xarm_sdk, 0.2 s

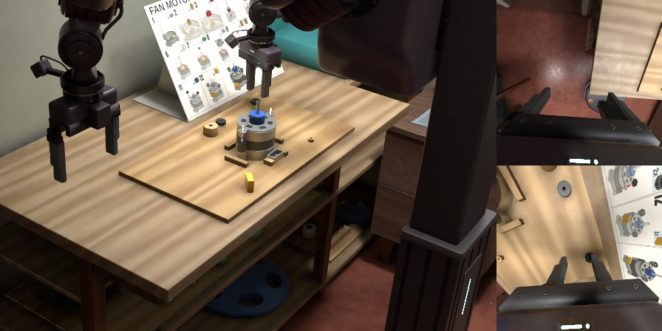R 558 -384 72, -1 0 -100, 96 -27 0, 46. L 401 369 251, 0 0 -100, 0 -100 0, 110. Base. Camera -479 1218 953, 47 -72 -50, -82 -57 6
right.set_servo_cartesian([558.3, -384.5, 71.9, -179.8, 0.3, 74.6])
right.set_gripper_position(355)
left.set_servo_cartesian([400.9, 368.9, 251.3, 179.9, 0.1, 0.0])
left.set_gripper_position(850)
base.move(0.0, 0.0, 0.0)

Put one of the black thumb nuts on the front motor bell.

right.set_servo_cartesian([560.4, -388.4, 71.9, -180.1, 0.1, 74.6])
right.set_gripper_position(285)
left.set_servo_cartesian([401.0, 368.6, 251.4, 179.9, 0.1, 0.0])
